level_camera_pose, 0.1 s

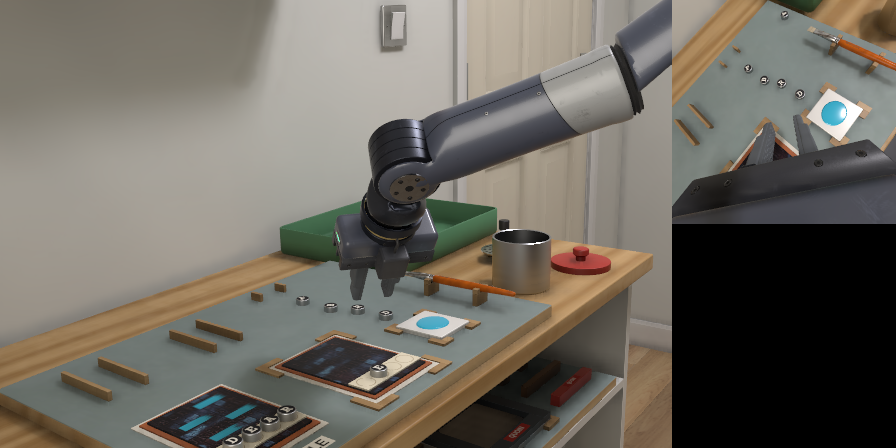R 33 326 963, -15 80 58, 97 0 24, 29. Camera 414, -1 25 97, 100 4 0
R508581491485580558597500524029

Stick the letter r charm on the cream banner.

R509582497476579556592501539029
